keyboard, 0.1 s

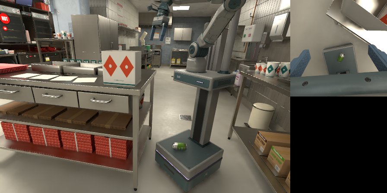R 67 -32 976, -23 97 -7, -44 -4 90, 110. Camera 1171, 1 34 94, 100 -2 0

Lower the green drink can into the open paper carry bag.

> d15 f10 s13 q2 l1
